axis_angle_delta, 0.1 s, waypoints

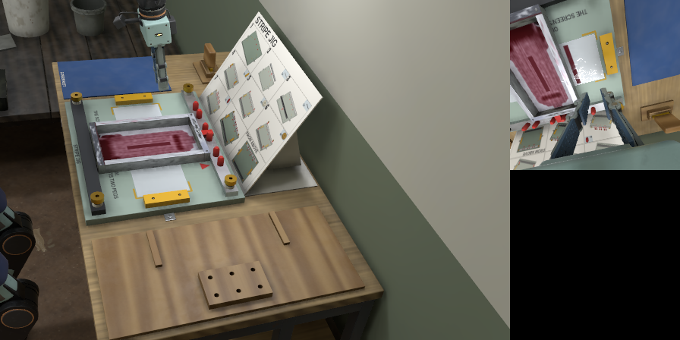R 534 126 119, 13 0 -99, -1 100 0, 28. Base. Camera 251 -1200 943, 31 71 -63, 94 -31 12

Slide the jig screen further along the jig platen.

position: -3.5 -4.1 -1.0; rotation: -0.06 1.00 0.00 4.5
base: 0.0 0.0 0.0
